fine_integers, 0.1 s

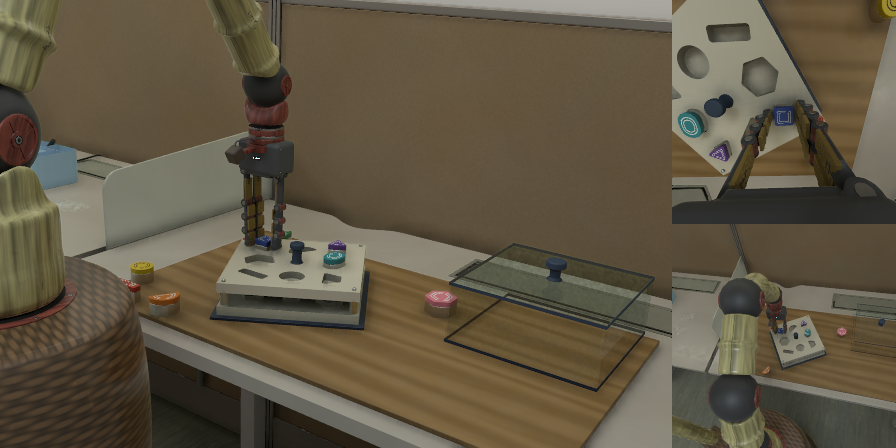R 564 281 93, 0 0 -100, -34 94 0, 38. Base. Camera -144 -891 564, 57 76 -31, 81 -58 4
56392,28060,9262,-5412,30938,-73,3766,0,0,0

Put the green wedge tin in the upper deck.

56435,28030,9666,-5411,30935,-72,3769,15,-11,-1
